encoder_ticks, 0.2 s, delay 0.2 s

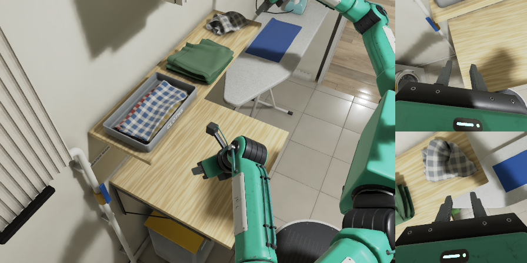R joints 106 63 -76 90 -101 93 -138, 661 -467 425, 50 -8 -86, -27 -96 -6, 38. L joints 134 65 -115 131 81 -72 40, 527 275 341, 60 -5 -80, -38 -89 -23, 38. Torso joints 671. Base. Camera 285 716 1110, 32 -55 -77, -87 -50 -1
3249,2763,1188,3075,897,3109,475,38,3577,2785,741,3536,2974,1233,2501,38,671,0,0,2048

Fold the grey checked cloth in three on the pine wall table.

3229,2756,1179,2994,878,3075,359,38,3561,2822,741,3559,2958,1264,2530,38,671,0,0,2048
